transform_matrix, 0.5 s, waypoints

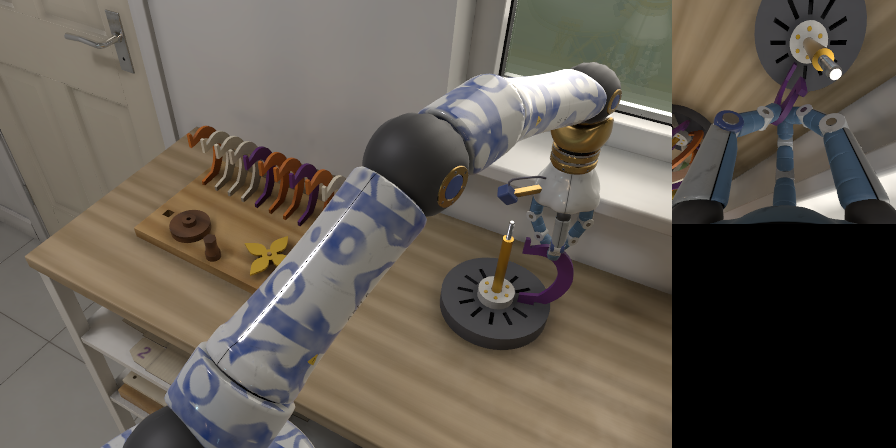R 638 -181 160, -4 -6 -100, 97 23 -5, 1, tips 0 -11 146, 5 5 144, -6 5 144. Base. Camera -81 -254 816, 62 39 -68, 52 -85 -2
matrix: -0.235 0.971 -0.037 0.638 0.971 0.232 -0.064 -0.181 -0.054 -0.051 -0.997 0.160; gripper: 0.001; thumb: 0.000 -0.011 0.146; index: 0.005 0.005 0.144; middle: -0.006 0.005 0.144
base: 0.000 0.000 0.000

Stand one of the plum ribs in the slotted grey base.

matrix: -0.234 0.972 -0.035 0.638 0.970 0.231 -0.072 -0.180 -0.062 -0.051 -0.997 0.152; thumb: 0.000 0.000 0.140; index: -0.007 -0.003 0.136; middle: 0.006 -0.003 0.136
